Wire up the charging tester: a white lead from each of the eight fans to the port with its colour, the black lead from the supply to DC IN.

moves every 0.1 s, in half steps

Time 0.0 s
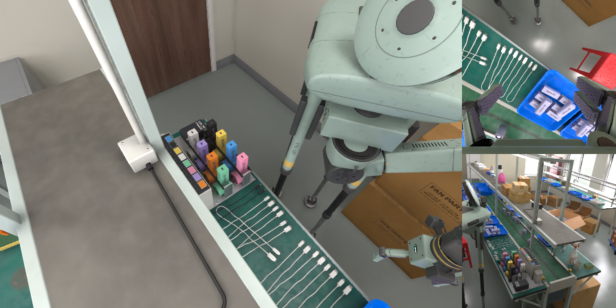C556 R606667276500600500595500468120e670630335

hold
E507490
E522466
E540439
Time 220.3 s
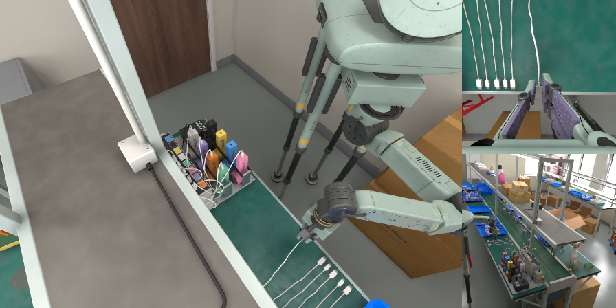C556 R560704307489599491441501581011e657662308

R431416545491500514500
R431418545492500513500e440458482
R431418545492500513500
R430418546492500513500
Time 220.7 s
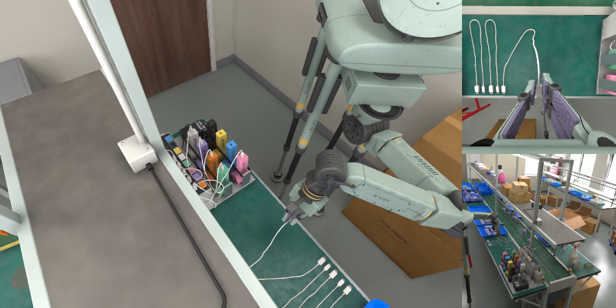C556 R546687316480597485441500581011e645653304

R431418548491500514500
R432424552491500514500
R433428557491500514500
R433438564492500513500
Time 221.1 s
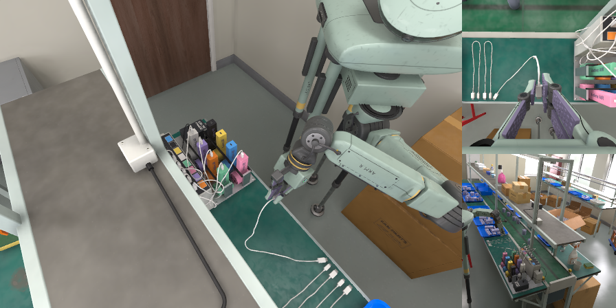C556 R532671327471593479441500581011e630640304

R433448571492502513500e424452511
R433458581491502514500e417452516
R438470588491500514500e419452522
R441482595491500514500e408470520
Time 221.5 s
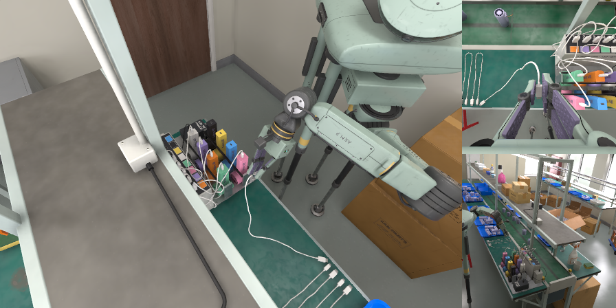C556 R519663345463589473441500581011e614629308

R445492597492500513500e397486521
R446500602492500513500e392486529
R447504601489500513500e390492536
R450504604491502514500e391492545
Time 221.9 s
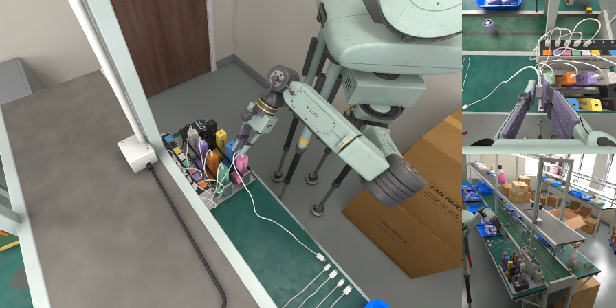C556 R507663366455583467441501581011e592626314

R450506601492502513500e399486554
R448508602492500513500e392498562
R448514598492500513500e396504568
R444526593492502513500e409500572
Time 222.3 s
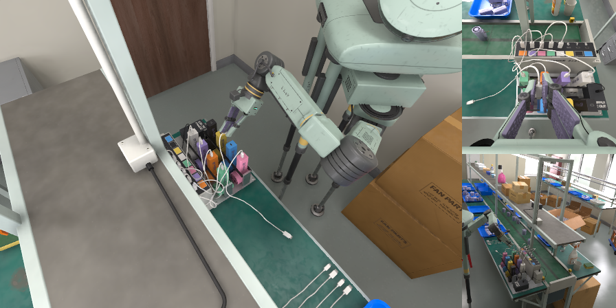C556 R496665387448576462441500581011e570625326

R443538584491502511500e423496574
R444554569493502510500e433510564
R447568553494500509500
R461578531
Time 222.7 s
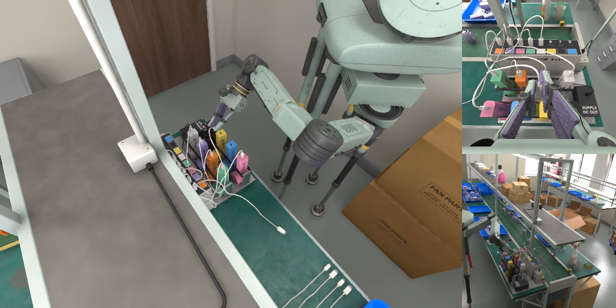C556 R485677400443571458441501581011e555627341

R473578517500502503500
R485552506
R496520501
hold
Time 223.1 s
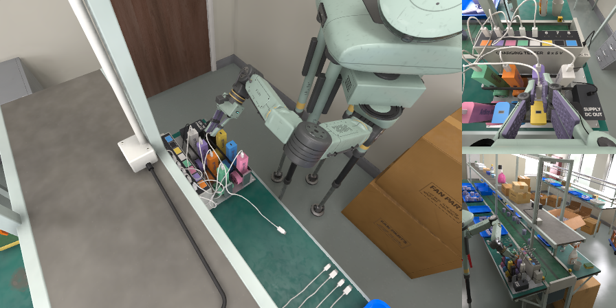C556 R483686402442570458442500581011e550631343

hold
hold
hold
R500514500
R501524502
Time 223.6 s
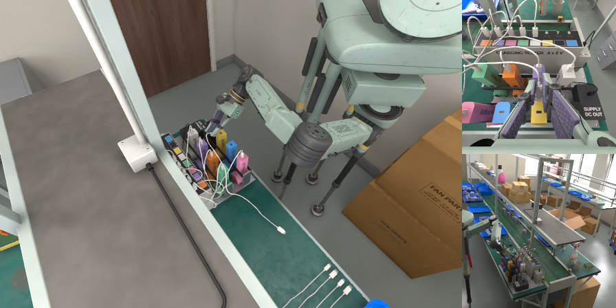C556 R483686401442570459442500581011e550632343

R508518507
R517500513
R521492515
R526490518
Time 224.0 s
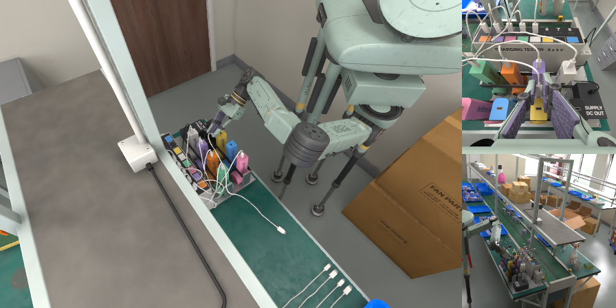C556 R484688403441569458441500581011e549632344

R526484518
R518480514
R514482512
R515488511500500500500
